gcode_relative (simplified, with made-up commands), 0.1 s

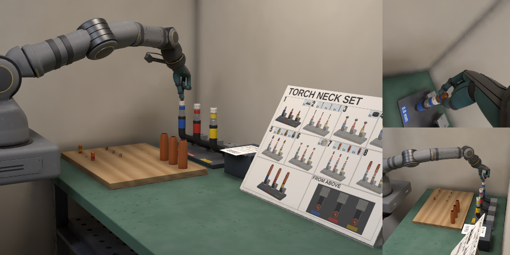R 676 195 194, 0 0 -100, 91 42 0, 0, tips 5 32 104, 21 44 105, 6 38 58. Base. Camera -169 -1265 396, 51 84 -18, 86 -52 1

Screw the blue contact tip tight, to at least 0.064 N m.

G4 P0
